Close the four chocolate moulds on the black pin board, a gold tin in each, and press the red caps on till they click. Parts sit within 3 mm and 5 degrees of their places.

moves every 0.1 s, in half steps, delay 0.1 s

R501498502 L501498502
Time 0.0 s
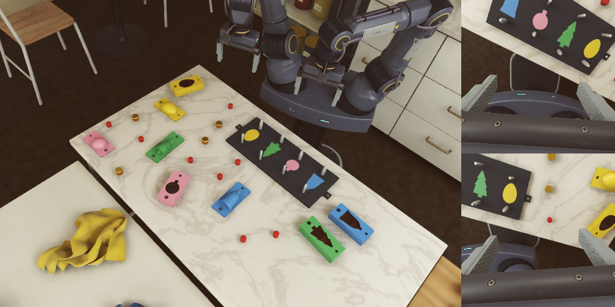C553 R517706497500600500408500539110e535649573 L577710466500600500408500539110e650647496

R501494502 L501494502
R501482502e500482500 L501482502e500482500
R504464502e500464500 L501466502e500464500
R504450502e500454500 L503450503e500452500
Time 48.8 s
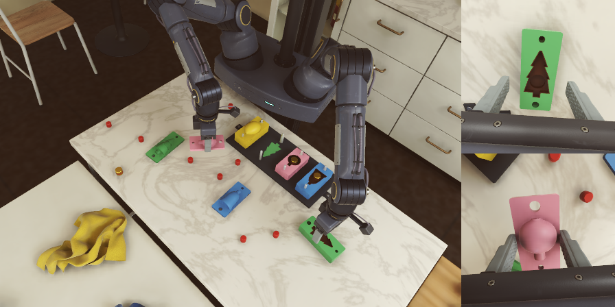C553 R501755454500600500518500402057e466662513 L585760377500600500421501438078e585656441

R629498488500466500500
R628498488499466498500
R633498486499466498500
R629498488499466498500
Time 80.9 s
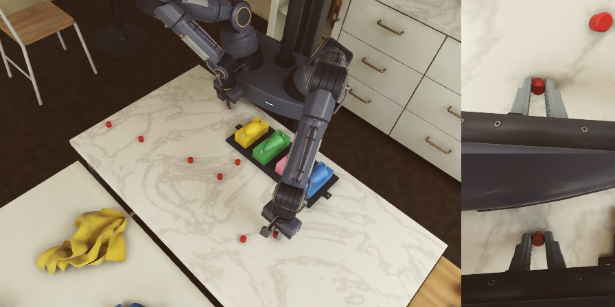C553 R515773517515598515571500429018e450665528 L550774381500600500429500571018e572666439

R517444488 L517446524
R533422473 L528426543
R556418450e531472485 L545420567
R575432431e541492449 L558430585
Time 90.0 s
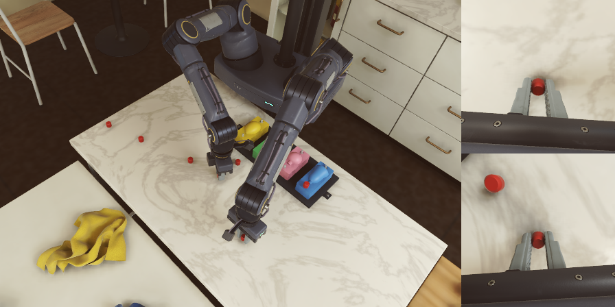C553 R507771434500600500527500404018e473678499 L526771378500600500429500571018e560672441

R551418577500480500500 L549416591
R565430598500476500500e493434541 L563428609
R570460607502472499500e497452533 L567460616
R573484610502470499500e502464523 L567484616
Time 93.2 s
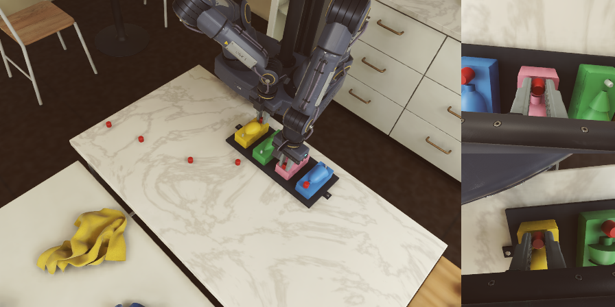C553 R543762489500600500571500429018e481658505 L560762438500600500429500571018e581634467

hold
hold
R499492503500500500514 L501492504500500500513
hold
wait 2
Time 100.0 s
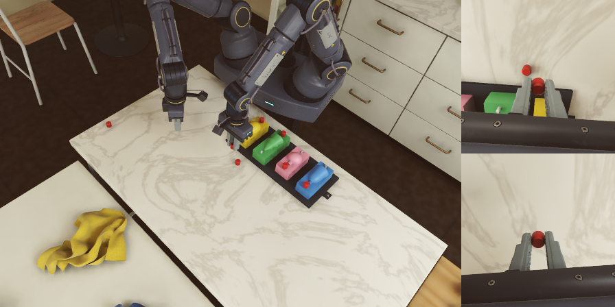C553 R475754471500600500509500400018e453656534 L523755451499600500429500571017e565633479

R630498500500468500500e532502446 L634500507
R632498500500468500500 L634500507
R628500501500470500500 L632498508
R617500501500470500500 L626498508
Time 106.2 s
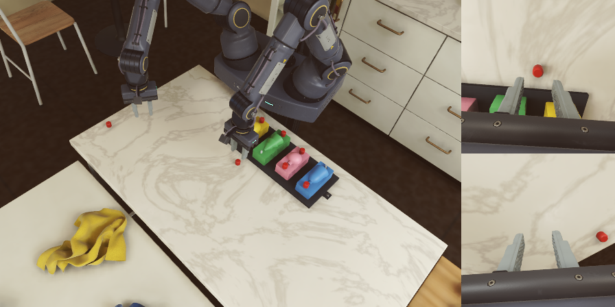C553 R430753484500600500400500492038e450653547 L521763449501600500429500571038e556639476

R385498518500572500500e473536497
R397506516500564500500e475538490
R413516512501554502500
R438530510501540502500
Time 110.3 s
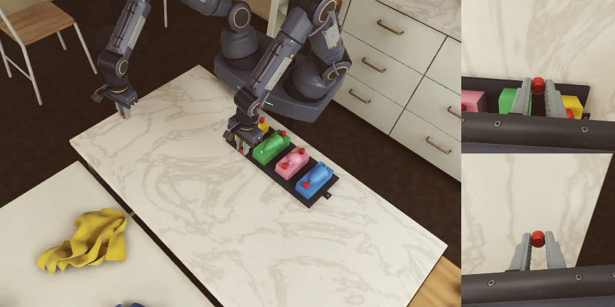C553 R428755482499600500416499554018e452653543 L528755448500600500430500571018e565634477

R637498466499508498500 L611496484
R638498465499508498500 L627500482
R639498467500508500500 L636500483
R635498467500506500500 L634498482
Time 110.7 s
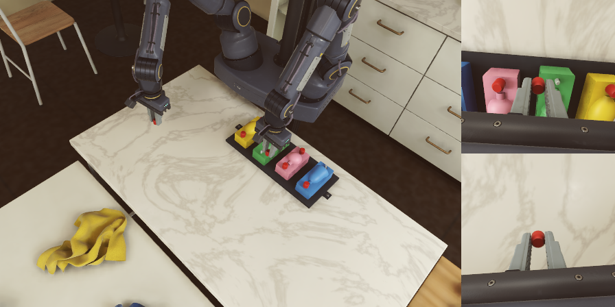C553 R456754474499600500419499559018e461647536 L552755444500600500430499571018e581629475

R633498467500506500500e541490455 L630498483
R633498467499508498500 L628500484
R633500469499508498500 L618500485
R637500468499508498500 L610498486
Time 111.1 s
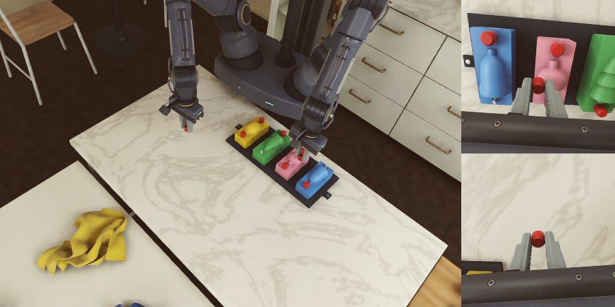C553 R483754467500600500422500563018e471645526 L578755441500600500430499571018e598628475

R639500467500506500500 L590498489
R635498467500506500500 L569500492
R631498468500506500500 L545502495
R631498468497508499500e569514450 L527504497
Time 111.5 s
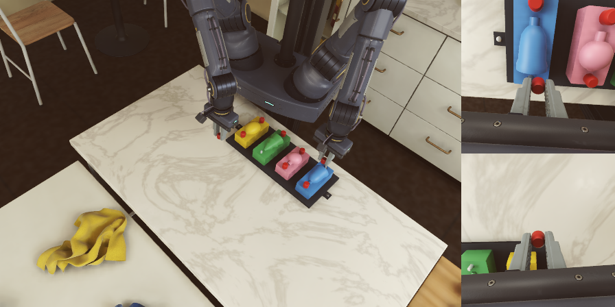C553 R511754460499600501425499566018e486645514 L594755439500600500430499571018e605628476

R626498472497508499500 L511508500
R614498474499506498500 L503510503
R591498480500504500500
R569500484 L499500503
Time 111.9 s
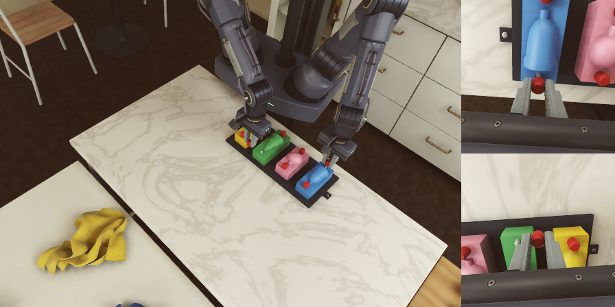C553 R535754454499600501428499570018e500648506 L595757438500600500430500571018e605629474

R543500491497502499500
R527504497499502498500
R513508500
R504512501
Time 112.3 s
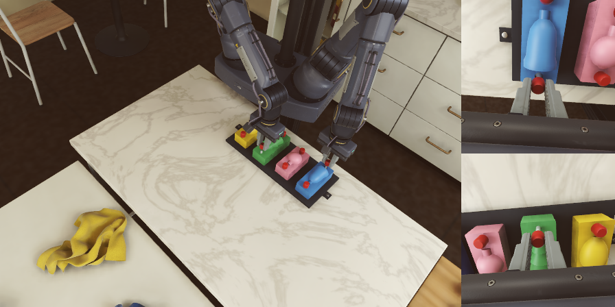C553 R542755453500600500429500571018e505650504 L595757438500600500430500571018e604629474

hold
hold
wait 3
R498500505
R496500506 L498498505
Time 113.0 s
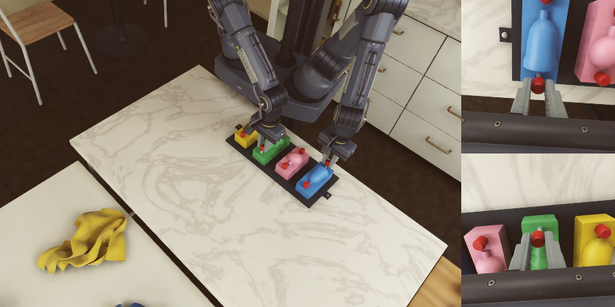C553 R542757452500600500429500571018e505651503 L595757438500600500430500571018e604629474

hold
hold
hold
R499506503 L499506503
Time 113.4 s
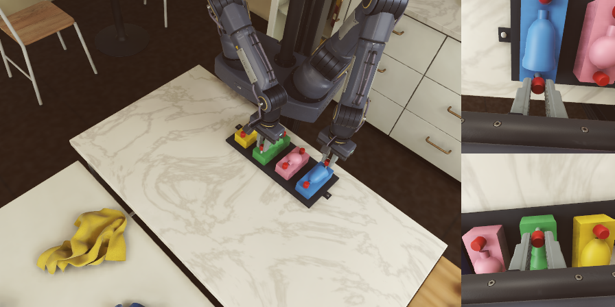C553 R541757453500600500429500571018e505650503 L595757439500600500430500571018e604629474

R499514503 L501516502
R499520503 L501520502498500501500
R499520503 L499518503
R499518503 L499516503
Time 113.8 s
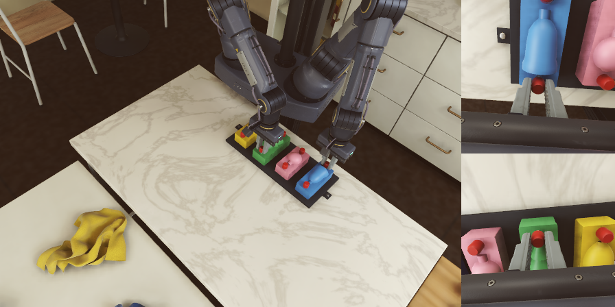C553 R541760453500600500429500571018e505652502 L595760438500600500430500571018e603630470

R499516503 L499516503
R499514503 L501514502
R499514503 L499512503
hold
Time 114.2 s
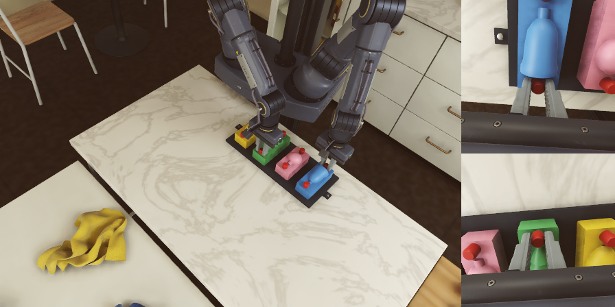C553 R541762453500600500429500571018e506653501 L595762439500600499430500571018e602631468

R499514503500500500500 L501512502
hold
hold
R499504503 L499504503
R499494503 L499496503
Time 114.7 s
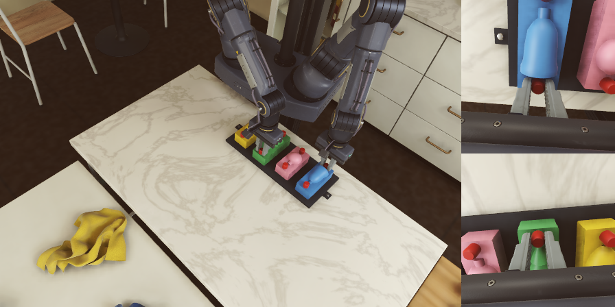C553 R541762453500600500429500571018e506653501 L595762439500600499430500571018e602631468

L499494503
R499492503
hold
hold
R499492503500500500513 L501494502500500500513
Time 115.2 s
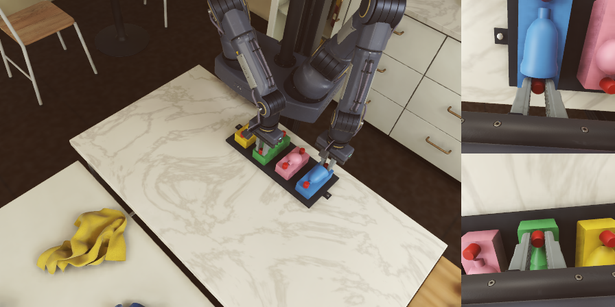C553 R541762453500600500429500571018e505653501 L595762439500600500430500571018e602631469

hold
hold
hold
hold
hold
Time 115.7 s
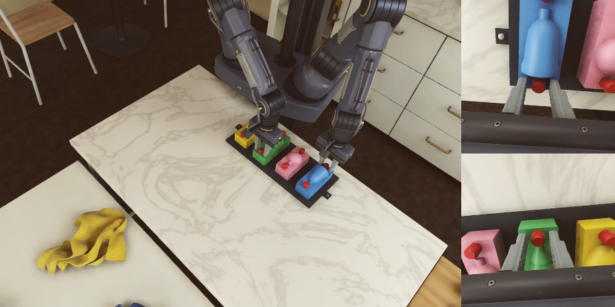C553 R541761453500600500429500571031e505652502 L595761438500600500430500571031e602631469

R499496503 L499494503
R499484504 L499484503
R491460512498500501540 L499464504500500500540
R476432523498500501540e469462539 L499440503500500500540
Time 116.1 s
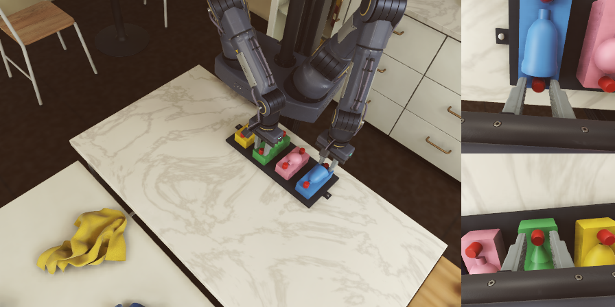C553 R541759453500600500429500571031e505650504 L595759438500600500430500571031e604629473

R455412540500500500540 L499422503500498500540
R429402557500500500540 L499410503500498500540
R413408572500500500540 L499410504500500500540
R402416582502500499539 L501414502500500500538
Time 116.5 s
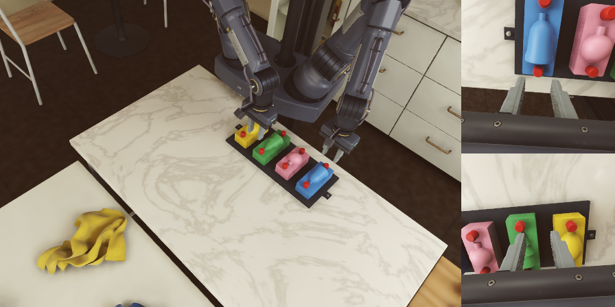C553 R530741462500600499429501571048e493638521 L595743438500600500429500570049e615625489

R397438586 L501428502
R397466586 L499452503
R397488586 L499476503
R393498587
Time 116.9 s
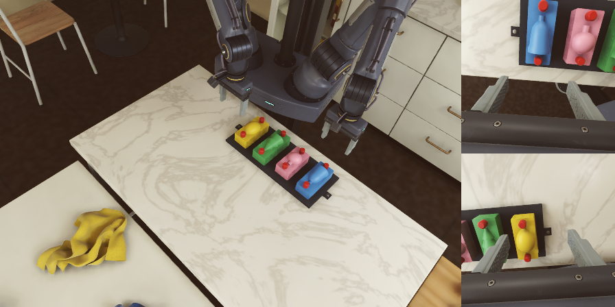C553 R509730478500600499429501571080e483630543 L595731439500600500429500570080e623626496

R394500589
R396500588 L501498502
R399498585
R395500586
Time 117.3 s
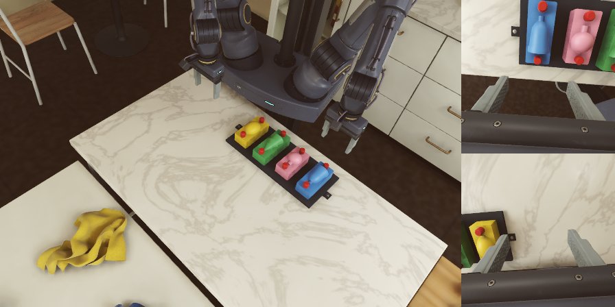C553 R487730496500600500429501571080e481627563 L595730439500600500429500570080e623626496

R397500586
R402500582
R412498574
R423498564
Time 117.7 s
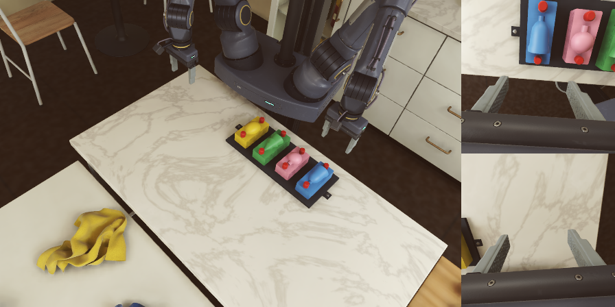C553 R466730513501600500429501571080e484626576 L595730439500600500429500570080e623626496

R437498550
R452500538
R471500525
R484498514
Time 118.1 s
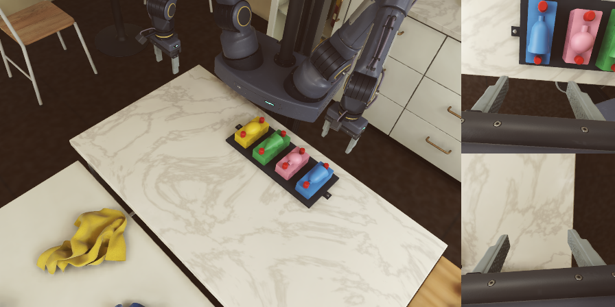C553 R455730523501600500429500571080e485626579 L595730439500600500429500570080e623626496

R494498506
hold
hold
hold
hold
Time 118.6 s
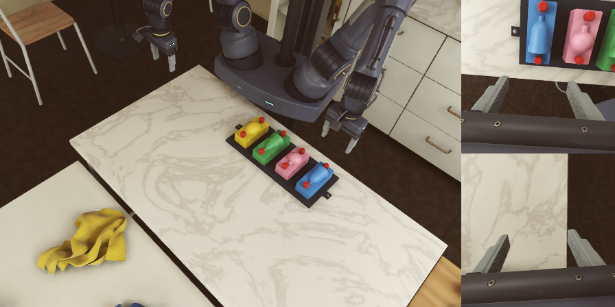C553 R453730524500600500429500571080e485626579 L595730439500600500429500571080e623626496

hold
R502500499
hold
hold
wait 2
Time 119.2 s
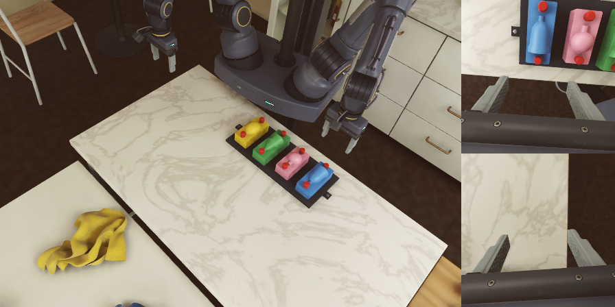C553 R453730523500600500429500571080e485626579 L595730439500600500429500570080e623626496

hold
hold
hold
hold
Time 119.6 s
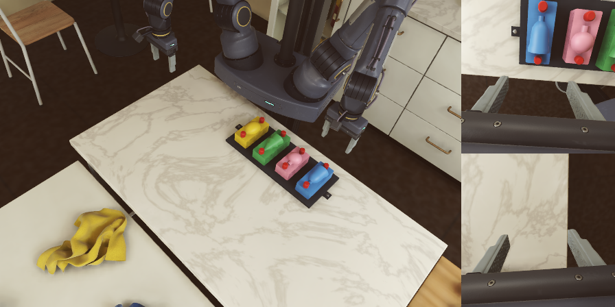C553 R453730524500600500429500571080e485626579 L595730439500600500429500570080e623626496

hold
hold
hold
hold
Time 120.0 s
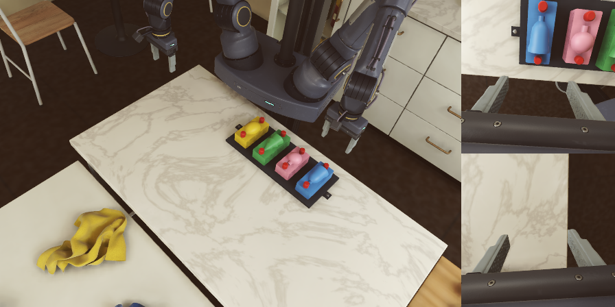C553 R453730524500600500429500571080e485626579 L595730439500600500429500570080e623626496

done
